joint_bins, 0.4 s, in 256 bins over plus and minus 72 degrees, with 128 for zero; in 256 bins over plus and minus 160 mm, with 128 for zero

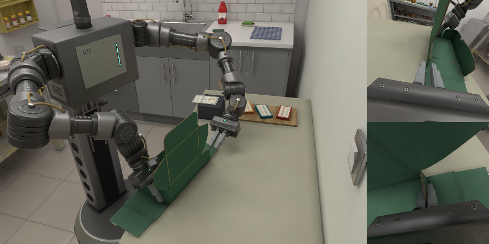R joints 90 32 -110 105 -57 -32 -26, 598 -202 22, 50 5 -87, 8 -100 -1, 2. L joints 83 33 -124 79 12 34 -105, 607 92 55, 8 -92 -38, -100 -9 0, 14. Torso joints 741. Base. Camera 1109 -655 734, -56 64 -53, 77 63 -5

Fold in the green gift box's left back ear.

128 128 128 128 128 128 129 0 123 119 131 109 127 136 130 31 128 128 128 128
